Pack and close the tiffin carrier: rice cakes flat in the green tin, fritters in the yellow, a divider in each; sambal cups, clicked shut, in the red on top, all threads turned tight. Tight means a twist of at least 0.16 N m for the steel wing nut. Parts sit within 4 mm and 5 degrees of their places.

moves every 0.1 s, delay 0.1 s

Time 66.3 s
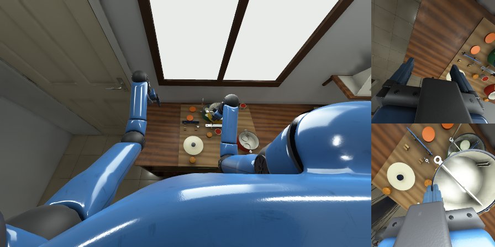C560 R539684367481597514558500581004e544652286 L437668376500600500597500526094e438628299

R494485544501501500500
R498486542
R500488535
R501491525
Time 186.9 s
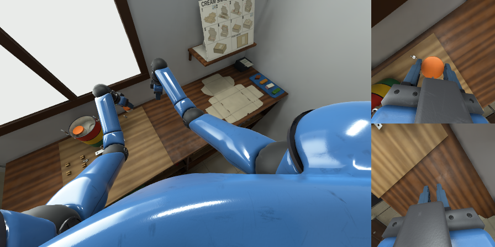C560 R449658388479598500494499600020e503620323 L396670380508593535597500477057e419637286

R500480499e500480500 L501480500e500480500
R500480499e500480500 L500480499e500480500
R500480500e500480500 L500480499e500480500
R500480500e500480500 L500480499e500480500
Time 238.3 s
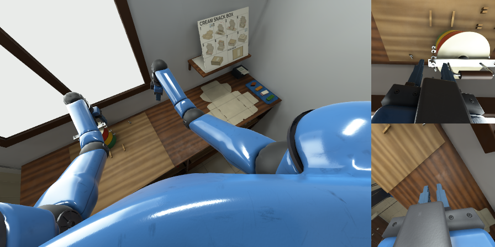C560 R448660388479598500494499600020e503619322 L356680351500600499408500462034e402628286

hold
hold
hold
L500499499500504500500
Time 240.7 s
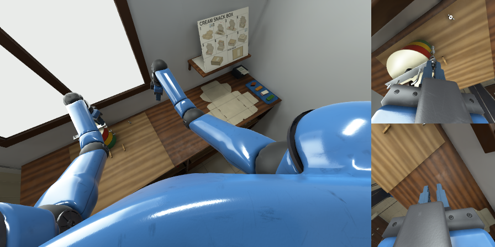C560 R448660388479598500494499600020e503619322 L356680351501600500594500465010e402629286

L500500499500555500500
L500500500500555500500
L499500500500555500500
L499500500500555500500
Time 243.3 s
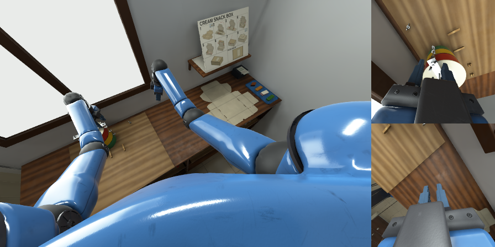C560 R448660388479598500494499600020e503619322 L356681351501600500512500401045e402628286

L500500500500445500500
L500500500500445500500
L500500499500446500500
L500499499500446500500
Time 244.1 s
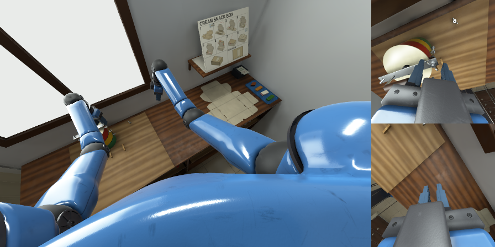C560 R448660388479598500494499600020e503619322 L356681351500600501598500522045e402629286

L500499500500445500500
L500500500500445500500
L500500500500446500500
L500499500500446500500
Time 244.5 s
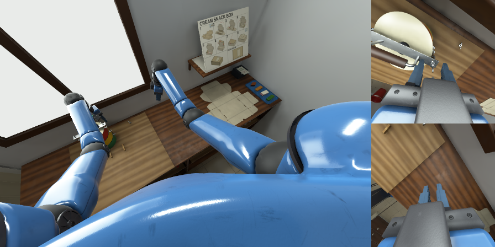C560 R448660388479598500494499600020e503619322 L356681351499600500549500587045e402629286

L500499499500445500500
L500500499500445500500
L500500499500445500500
L500499500500445500500
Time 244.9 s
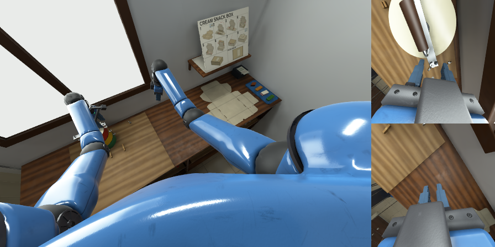C560 R448660388479598500494499600020e503619322 L356681351499600500479500598045e402629286

L500499500500445500500
L500500500500445500500
L500500499500446500500
L500500499500446501500
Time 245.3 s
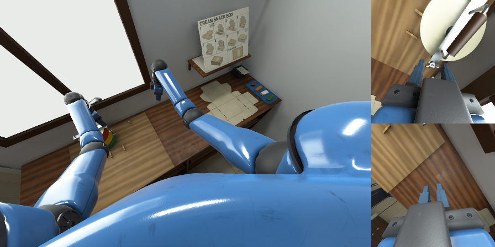C560 R448660388479598500494499600020e503619322 L356681351500600499409500540045e402628286

L501500499500445501500
L501499500501445500500
L500499500501458500500
L500500500500480500500
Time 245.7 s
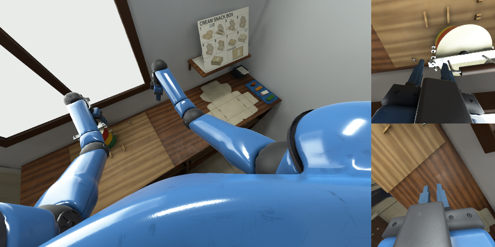C560 R448660388479598500494499600020e503619322 L356680351500600500406500466045e402629286

hold
hold
L500499500500500500465
hold
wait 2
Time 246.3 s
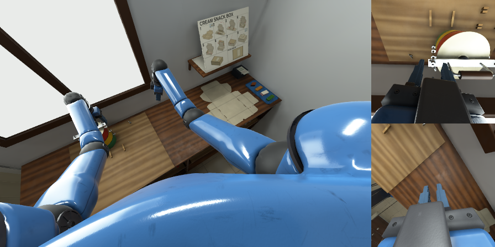C560 R448660388479598500494499600020e503619322 L356681351500600499408500462045e402628286

hold
hold
hold
hold
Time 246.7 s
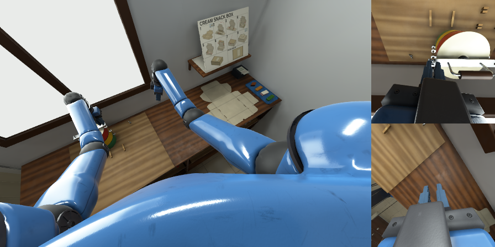C560 R448660388479598500494499600020e503619322 L356681351500600499408500462010e402628286

L500500499500512500500
L500500499500535500500
L500500499500550500500
L500500499500554500500
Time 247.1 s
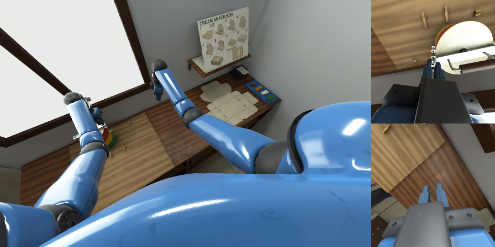C560 R448660388479598500494499600020e503619322 L356681351500600500400500506011e402628286

L500500499500555500500
L499500499500555500500
L499500500500555500500
L499500500500555500500
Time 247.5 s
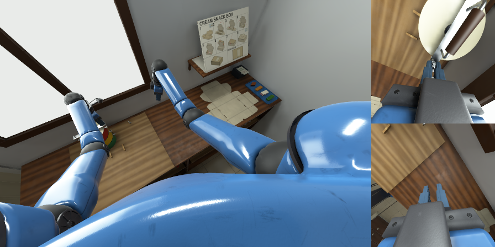C560 R448660388479598500494499600020e503619322 L356681351500600500437500578010e402629286

L499500500500555500500
L499500500500555500500
L499499501500555500500
L499499501501555500500
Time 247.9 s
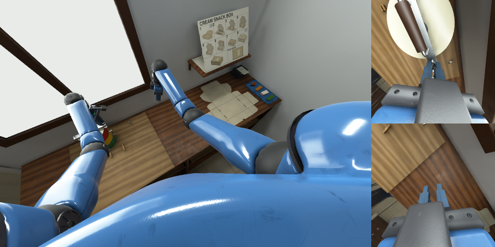C560 R448660388479598500494499600020e503619322 L356681351500600500516500599010e402629286

L500499501501555500500
L500500500500555500500
L500500500500555500500
L500500500500555500500
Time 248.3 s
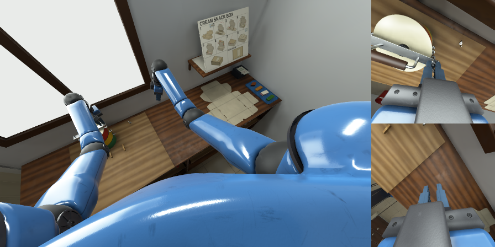C560 R448660388479598500494499600020e503619322 L356681351500600501584499555011e402629286

L500500500500555500500
L500500499500555500500
L500500499500554500500
L500500499500554500500
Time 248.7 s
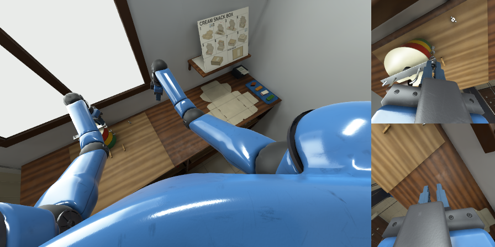C560 R448660388479598500494499600020e503619322 L356681351501600500597499475011e401629286

L500500499500555500500
L499500499500555501500
L499500500500555501500
L499500500500555500500
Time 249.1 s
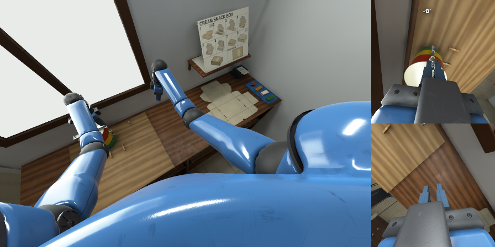C560 R448660388479598500494499600020e503619322 L356681351500600500546499411010e402628286

L499500500500555500500
L500500500501555500500
L500500500500555500500
L500500500500555500500
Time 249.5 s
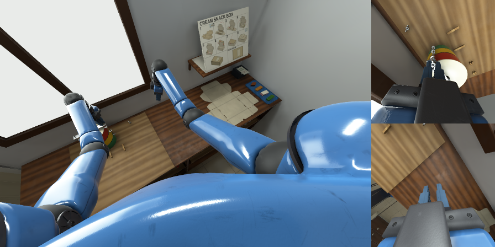C560 R448660388479598500494499600020e503619322 L356681351500600500475500403011e402629286

L500500500500543500500
L500500500500520500500
L500500500500505500500
hold
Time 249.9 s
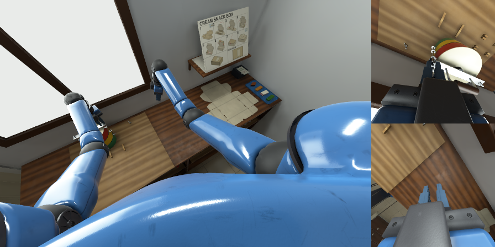C560 R448660388479598500494499600020e503619322 L356681351500600499432499426011e402628286

hold
L500499500500499500535
hold
hold
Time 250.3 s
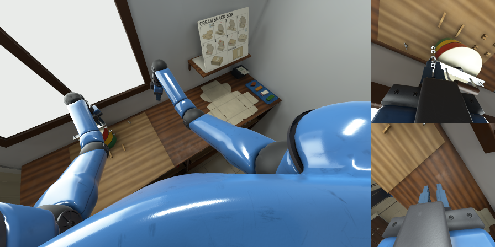C560 R448660388479598500494499600020e503619322 L356681351500600499433500426019e402628286

hold
hold
hold
L500500499500488500500
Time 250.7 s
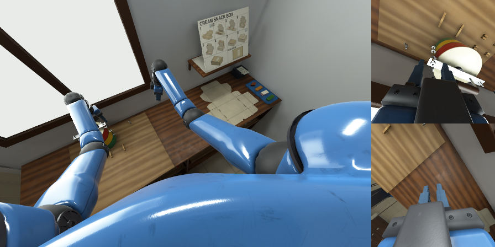C560 R448660388479598500494499600020e503619322 L356681351500600499433500426045e402628286

L500500499500466500500
L501500500500451500500
L501500500500446500500
L500500500500445500500
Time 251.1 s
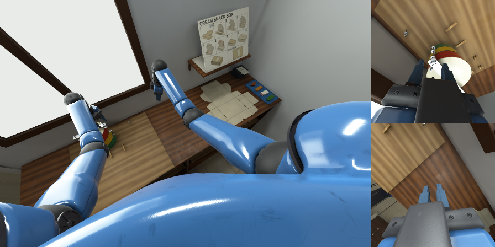C560 R448660388479598500494499600020e503619322 L356681351500600499491500400045e402628286

L500499500500445500500
L500499500500445500500
L500499500500445500500
L500500500500445500500
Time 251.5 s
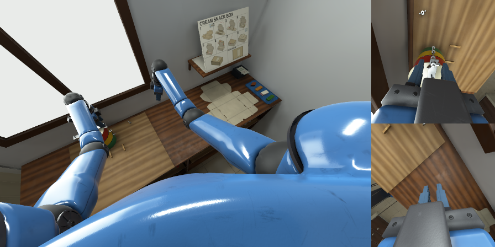C560 R448660388479598500494499600020e503619322 L356681351501600500568500427045e402628286

L500500500500446500500
L501499499500446500500
L500499499500445500500
L500500500500445500500
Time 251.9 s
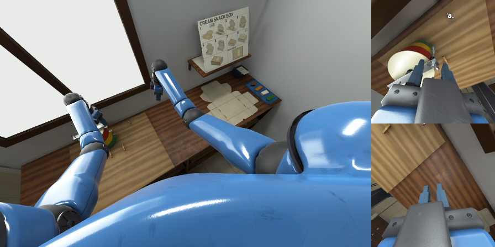C560 R448660388479598500494499600020e503619322 L356681351500600501600500501045e402629286

L500499500500445500500
L500499500500445500500
L500500500500445500500
L500500500500445500500
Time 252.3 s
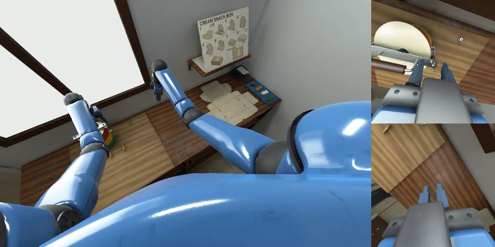C560 R448660388479598500494499600020e503619322 L356681351500600501574500568045e402629286

L500499500500445500500
L500499499500445500500
L501499499500446500500
L501500499500446500500
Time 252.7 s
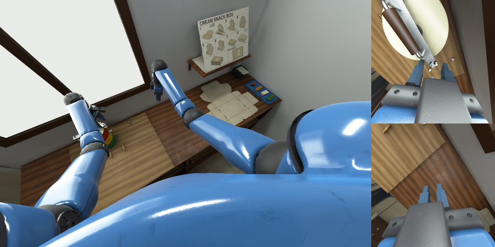C560 R448660388479598500494499600020e503619322 L356681351499600500489500599045e402629286

L500500500500445500500
L500500500500445500500
L500499500500445500500
L500499499500445500500
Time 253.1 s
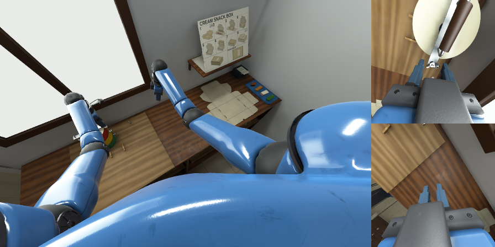C560 R448660388479598500494499600020e503619322 L356681351500600500419500558045e402628286

L500499499500445500500
L500500500500445500500
L500500500500446500500
L500499500500458501500
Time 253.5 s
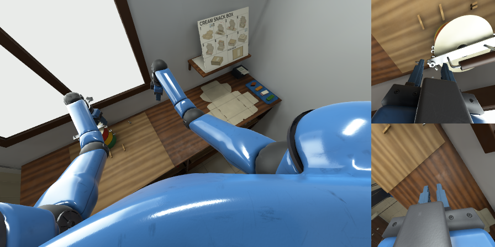C560 R448660388479598500494499600020e503619322 L356681351500600499402500479045e402628286

L501499500500480501500
L501500500500495500500
L500500499
L500499499500500500465
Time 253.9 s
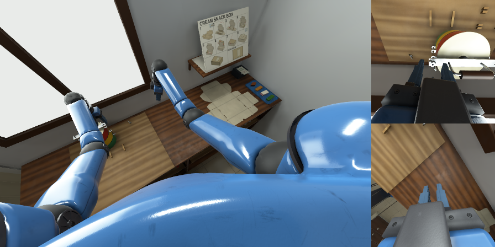C560 R448660388479598500494499600020e503619322 L356681351500600499408500462045e402628286

hold
hold
L500500500
hold
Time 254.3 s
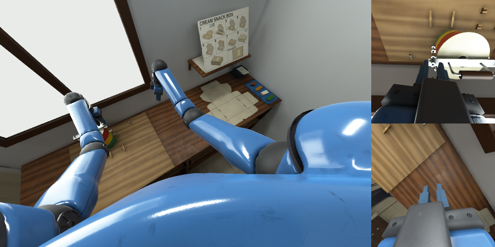C560 R448660388479598500494499600020e503619322 L356681351500600499408500462011e402628286

hold
L500499500500513500500
L500499500500535500500
L500499500500550500497
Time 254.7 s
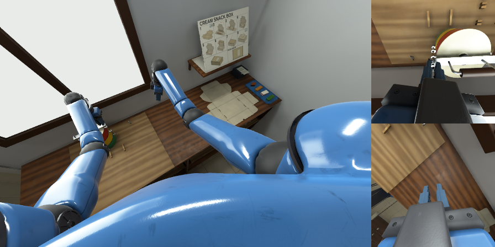C560 R448660388479598500494499600020e503619322 L356681351500600499401500485011e402628286

L500499500500554500509
L499500499500554500500
L499500499500555500500
L499500500500555500500
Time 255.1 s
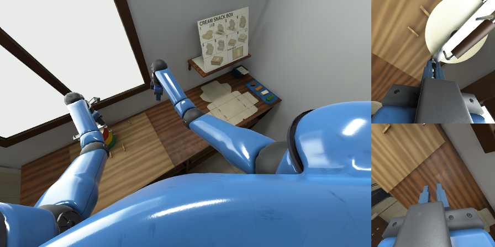C560 R448660388479598500494499600020e503619322 L356681351499600499416500554006e402629286

L499500500500555500500
L500500500500555500500
L500500500500555500500
L499500500500554500500
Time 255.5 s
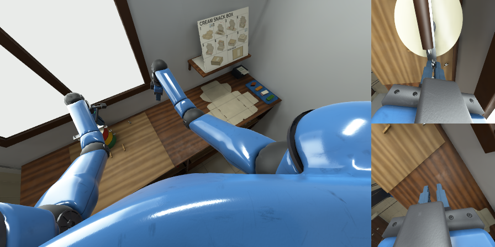C560 R448660388479598500494499600020e503619322 L356681351499600500484500599010e402629286

L499500500500554500500
L500500500500555500500
L500500500500555500500
L500500500500555500500
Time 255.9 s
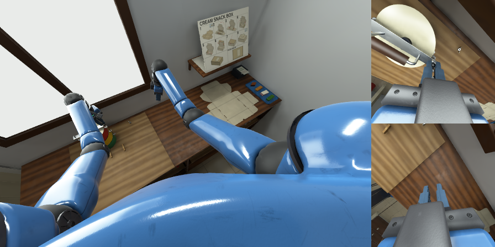C560 R448660388479598500494499600020e503619322 L356681351500600501570500572010e402629286

L500500500500555500500
L500500500500542500500
L500500500500520500500
hold
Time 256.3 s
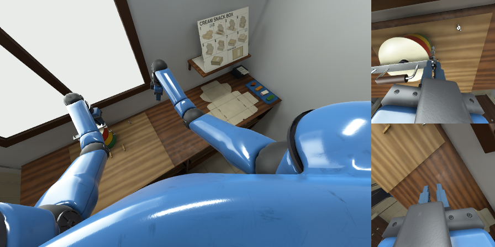C560 R448660388479598500494499600020e503619322 L356681351500600501598500522011e402629286

hold
L500500499500511500500
L500500499500520500500
L500500500500514500500
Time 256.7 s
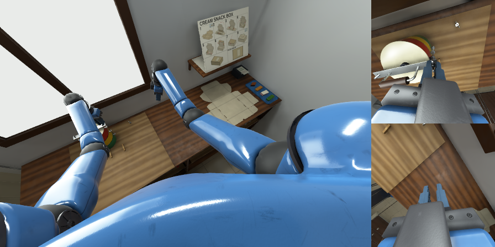C560 R448660388479598500494499600020e503619322 L356681351500600501600500505011e402629286

L500500500500505500500
hold
hold
L500499499500507500500
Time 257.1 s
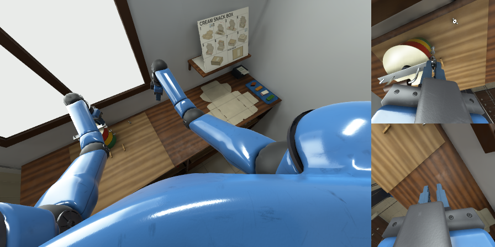C560 R448660388479598500494499600020e503619322 L356681351500600501600500501012e402629286

L500499499500513500500
L500500500500510500500
hold
hold
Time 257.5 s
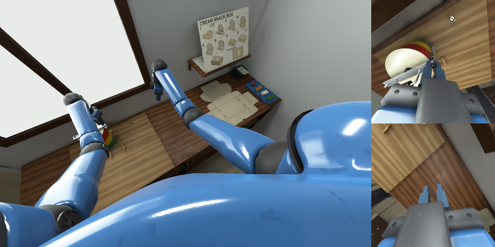C560 R448660388479598500494499600020e503619322 L356681351501600501599500489012e402629286

hold
L500499500500506500500
L500499500500510500500
L500499500500507500500
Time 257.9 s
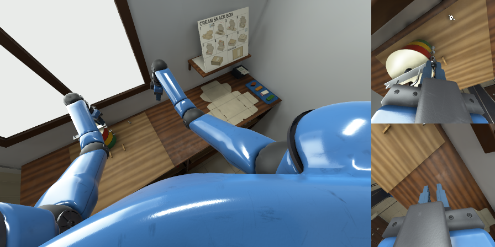C560 R448660388479598500494499600020e503619322 L356681351501600501599499484012e402629286

hold
hold
L500499499500505500500
L500499499500509500500
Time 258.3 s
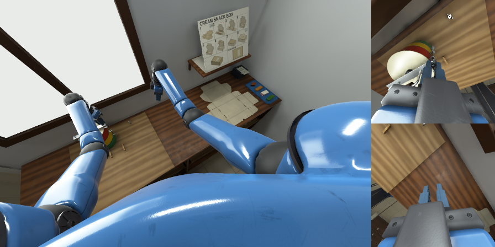C560 R448660388479598500494499600020e503619322 L356681351501600501598499480012e402629286

hold
hold
hold
L500499500500501501514
hold
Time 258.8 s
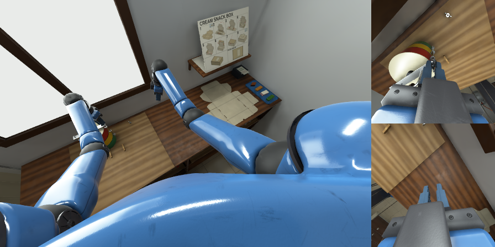C560 R448660388479598500494499600020e503619322 L356681351501600501597499474012e402629286

hold
hold
hold
hold
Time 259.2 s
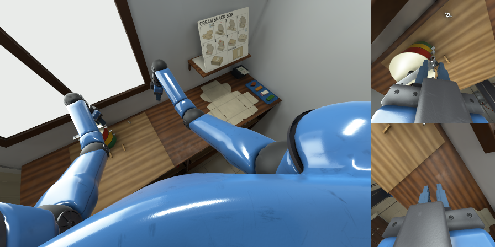C560 R448660388479598500494499600020e503619322 L356681351500600501596500474026e402629286

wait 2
L500492500
L501484501500499500500
L504479507500495500500
L509477513500489499500
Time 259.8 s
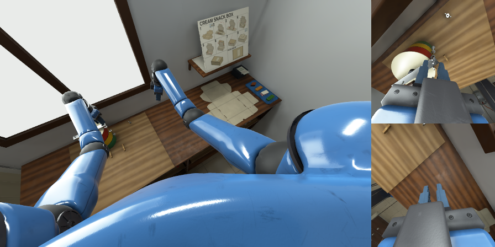C560 R448660388479598500494499600020e503619322 L356676352500600501597500475026e402628287

L513473520500484500500
L515470525499481500500
L514472524499481500500
L512476520500484500500
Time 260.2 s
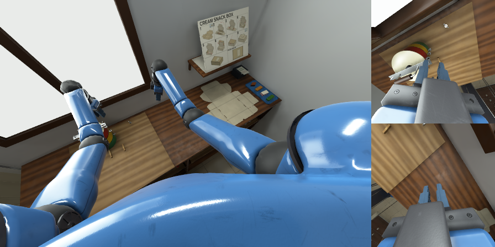C560 R448660388479598500494499600020e503619322 L362664361500600500600500500026e402620295

L509483514500488500500
L506489509500492500500
L503494504
hold
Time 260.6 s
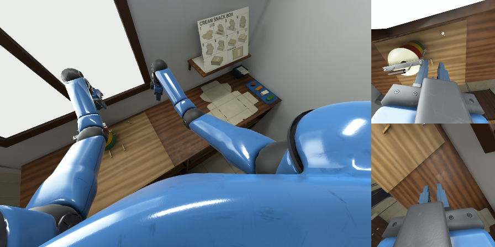C560 R448660388479598500494499600020e503619322 L365658367500600500599500516026e403616299

hold
hold
R500501500 L500501500
R500504500e500504500 L500504500e499504500
R500507500e500509500 L500508499e499509500
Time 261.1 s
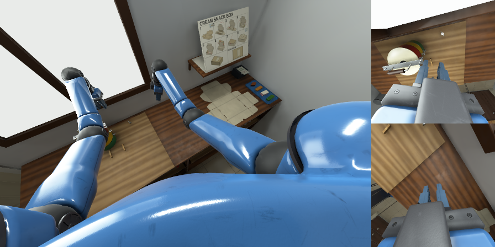C560 R448661388479598500494499600020e503619322 L365658367500600500599500516026e403617299

R500512499e500513500 L500512499e499513500
R500516500e500517500 L500516500e500517500
R500520500e500520500 L500520500e500520500
R500523500e500521500 L500523500e500522499
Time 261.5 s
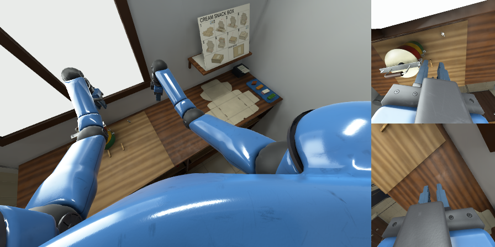C560 R448660388479598500494499600020e503620322 L365658367500600500599500516026e403618299

R500525500e501522499 L500525500e500522499
R501524499e501522499 L500524500e500522499
R501520499e500521500 L500520500e500521500
R500521500e500521500 L500521499e500521499
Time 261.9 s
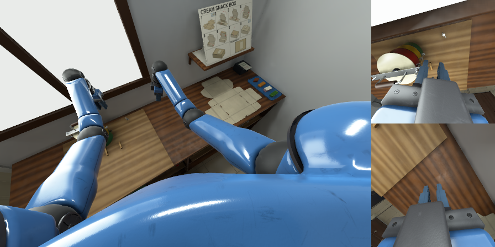C560 R448662388479598500494499600020e504621322 L365659367500600500599500516026e403618298

R500520500e500520500 L501520499e500521499
R500520500e500520500 L500520500e500520500
R500520500e500521500 L500520500e500520500
R500520499e500521500 L500520500e500521500
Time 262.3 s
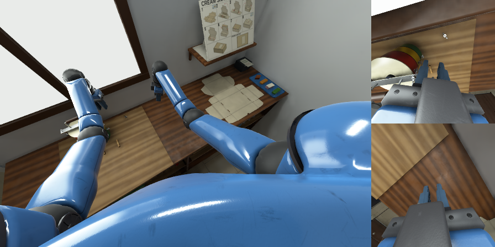C560 R448662388479598500494499600020e504620322 L365660367500600500599500516026e403618298

R500520499e500521500 L500520500e500521500
R500520500e500521500 L500519500e500521500
R500520500e500521500 L500520499e500522500
R500521500e500521500 L500521500e500522499
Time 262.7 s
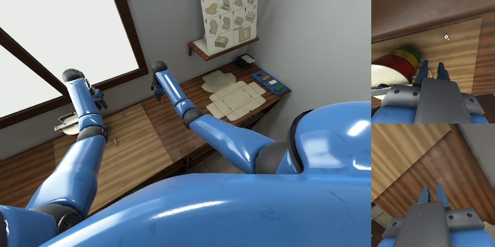C560 R448662388479598500494499600020e503620322 L365659367500600500599500516026e403618298

R500522500e500522500 L501522500e500522499
R501521499e500522500 L501522500e500522500
R501520499e500521500 L500521500e500521499
R500519500e500520500 L500519499e499520500
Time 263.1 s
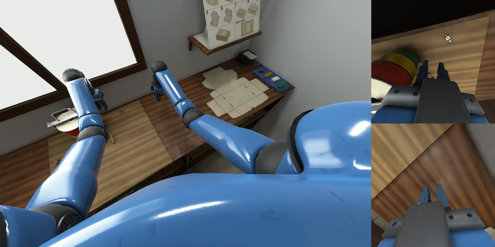C560 R448662388479598500494499600020e504620322 L366660367500600500599500516026e403618298

R500519500e500520500 L500518499e499520500
R500520500e500520500 L500520500e500521500
R500520500e500521500 L500520500e500521500
R500521500e500521500 L500521500e500521500
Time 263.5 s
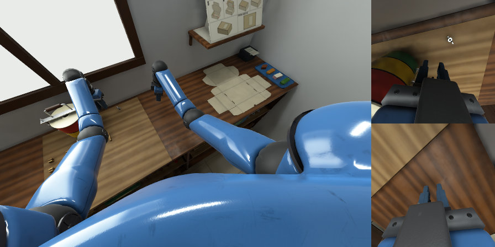C560 R448662388479598500494499600020e504620322 L365659367500600500599500516026e403618298

R500521500e500521500 L500521500e500521499
R500520499e500521500 L500520500e500521500
R500519499e500521500 L500519500e500521500
R500518500e500521500 L500518499e499521500
